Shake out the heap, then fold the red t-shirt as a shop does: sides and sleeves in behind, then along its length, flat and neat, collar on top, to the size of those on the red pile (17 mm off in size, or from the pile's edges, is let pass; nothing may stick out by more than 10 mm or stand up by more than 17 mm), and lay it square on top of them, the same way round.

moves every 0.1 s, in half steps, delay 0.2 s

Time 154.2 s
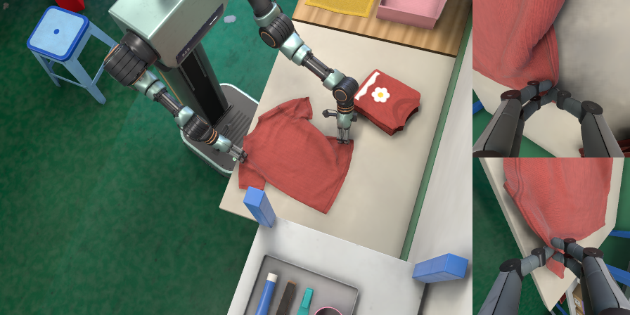C571 R438914377560574469563433460000t500496642i512507644m488507645e347844445 L537919392502588453535543583000t500504642i512493645m488496644e478845470

L517478497499508494500
L517484497499510494500
L517488497499510494500
L517492495499508492500
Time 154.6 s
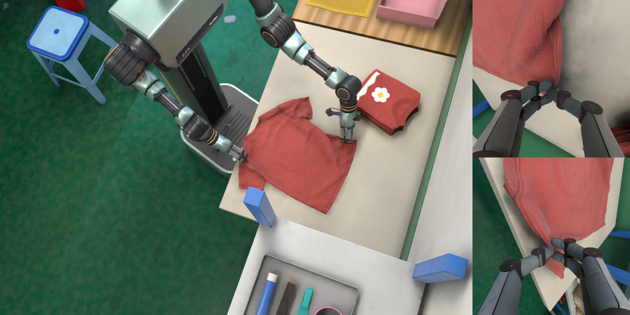C571 R438914377560574469563433460000t500496642i512507644m488507645e347844445 L540915391503588453541542581000t500504642i512493645m488496644e480844470

L517496495498508489500
L515500492496508489500
L516502490496508487500
L514506488496508487500
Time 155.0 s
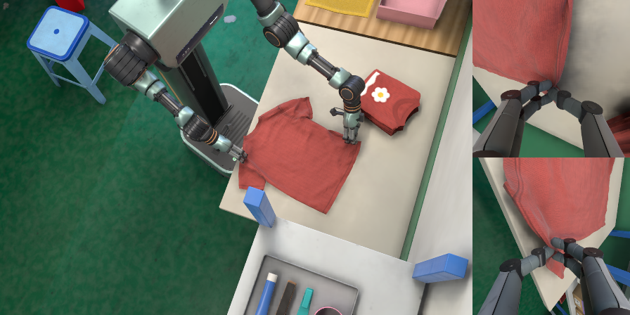C571 R438914377560574469563433460000t500496642i512507644m488507645e347844445 L544914390505587451549541577000t500504642i512493645m488496644e482842469

L512508488496508489500
L511506492497506491500
L507504495499504494500
L502502498
